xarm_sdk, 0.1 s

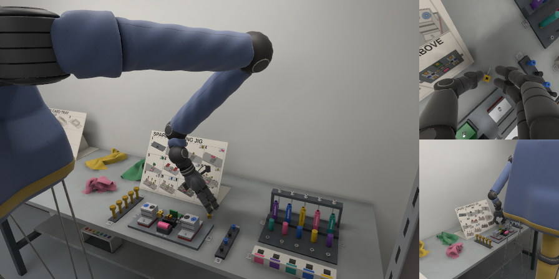R 572 -371 855, 16 -40 -90, -66 -72 21, 20, tips 0 -22 177, 15 21 178, -15 21 178. Base. Camera -276 -783 1543, 83 40 -38, 42 -91 -3
arm.set_servo_cartesian([571.7, -370.8, 855.5, 167.1, -22.7, -37.3])
arm.set_gripper_position(114)
arm.move_thumb(0.0, -22.0, 176.7)
arm.move_index(15.2, 21.0, 178.1)
arm.move_middle(-15.2, 20.8, 178.1)
base.move(0.0, 0.0, 0.0)

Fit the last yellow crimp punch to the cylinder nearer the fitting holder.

arm.set_servo_cartesian([571.3, -370.6, 852.7, 166.9, -22.7, -37.5])
arm.set_gripper_position(112)
arm.move_thumb(0.0, -22.3, 176.7)
arm.move_index(15.2, 21.1, 178.1)
arm.move_middle(-15.2, 21.4, 178.1)
